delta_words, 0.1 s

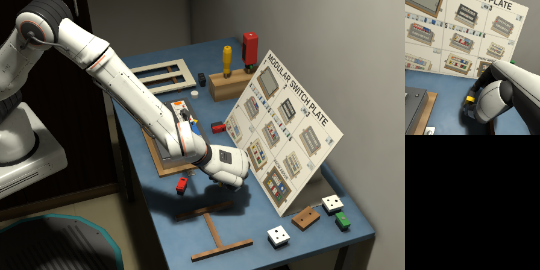R 60 1109 1036, -5 95 31, 100 4 4, 15, tips 22 40 176, 22 90 178, 9 64 89, -14 61 79, -31 59 72. Base. Camera 1155, 0 67 74, 100 1 0

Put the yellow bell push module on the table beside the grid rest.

R down 2 tipaway 0 close 15t501517496i502485495m500500500r500500500l501500500
